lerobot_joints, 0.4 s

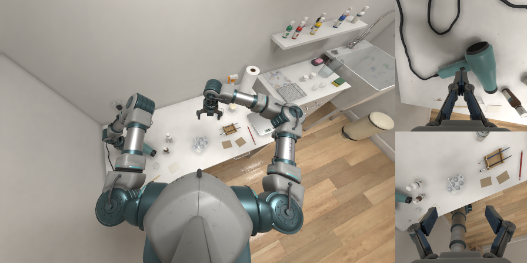R joints 91 24 -83 101 -88 97 -102, 450 -42 343, 0 0 -100, 0 -100 0, 96. L joints 97 -1 130 108 -82 -50 -69, 328 487 109, 0 0 -100, 62 -78 0, 0. Torso joints 441. Base. Head 2 64. Camera 55 4 974, 44 2 -90, 4 -100 0
{"right_j1.pos": 90.9, "right_j2.pos": 23.9, "right_j3.pos": -83.3, "right_j4.pos": 101.4, "right_j5.pos": -88.4, "right_j6.pos": 96.7, "right_j7.pos": -102.4, "right_grip.pos": 100, "left_j1.pos": 96.6, "left_j2.pos": -1.2, "left_j3.pos": 130.4, "left_j4.pos": 107.9, "left_j5.pos": -82.5, "left_j6.pos": -50.1, "left_j7.pos": -69.0, "left_grip.pos": 0, "t1.pos": 441.4, "forward.pos": 0.0, "left.pos": 0.0, "turn_left.pos": 0.0, "pan.pos": 2.4, "tilt.pos": 63.7}

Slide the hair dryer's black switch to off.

{"right_j1.pos": 90.2, "right_j2.pos": 23.9, "right_j3.pos": -82.5, "right_j4.pos": 101.4, "right_j5.pos": -89.0, "right_j6.pos": 97.2, "right_j7.pos": -102.4, "right_grip.pos": 100, "left_j1.pos": 94.3, "left_j2.pos": -2.0, "left_j3.pos": 130.0, "left_j4.pos": 107.3, "left_j5.pos": -80.4, "left_j6.pos": -51.1, "left_j7.pos": -69.2, "left_grip.pos": 0, "t1.pos": 442.4, "forward.pos": 0.0, "left.pos": 0.1, "turn_left.pos": 0.0, "pan.pos": 2.4, "tilt.pos": 63.7}
